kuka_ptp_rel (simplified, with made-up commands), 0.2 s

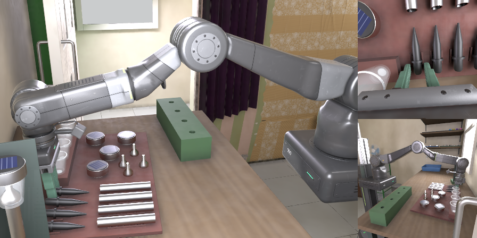R joints -8 81 20 1 84 8, 807 43 30, -8 0 -100, 0 100 0, 28. Torso joints 455. Camera 628 818 527, -14 -91 -39, -99 14 1

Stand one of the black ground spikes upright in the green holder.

PTP_REL {A1 -0.02, A2 -0.01, A3 0.13, A4 0.00, A5 -0.13, A6 0.02}
